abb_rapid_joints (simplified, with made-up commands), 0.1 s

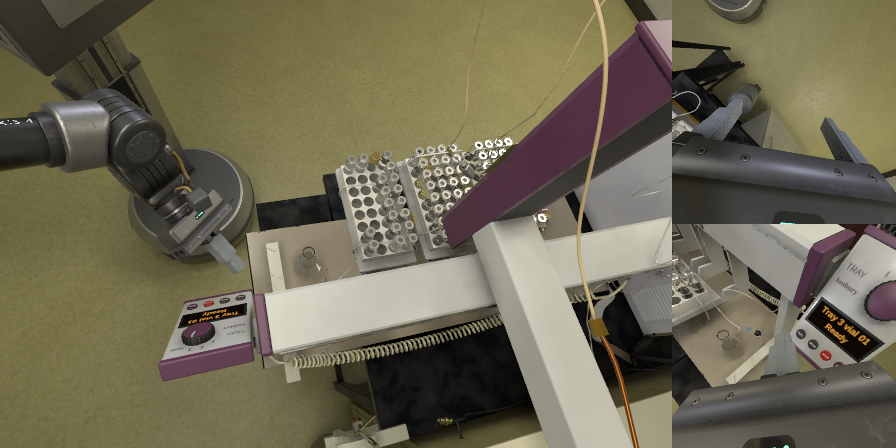R joints 111 29 -126 119 -64 -50 -19, 628 -261 1162, 81 -13 -57, 10 -94 34, 0. L joints -33 137 20 84 -71 40 113, 498 538 1287, 0 0 -100, 0 100 0, 110. Torso joints 883. Camera 795 -339 1769, -10 37 -92, 83 54 12
T_ROB_R: MoveAbsJ [111.1,29.2,-126.1,118.7,-64.0,-50.3,-18.7], v10, fine, tool0;
T_ROB_R: g_MoveTo 0.0;
T_ROB_L: MoveAbsJ [-32.6,137.0,19.8,83.9,-71.3,40.2,112.7], v10, fine, tool0;
T_ROB_L: g_MoveTo 110.0;
Set_torso [883.3];

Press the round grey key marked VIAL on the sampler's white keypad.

T_ROB_R: MoveAbsJ [108.3,32.2,-123.9,116.4,-61.0,-51.3,-25.5], v150, fine, tool0;
T_ROB_L: MoveAbsJ [-32.7,137.0,19.9,84.0,-71.2,40.1,112.9], v10, fine, tool0;
Set_torso [884.2];
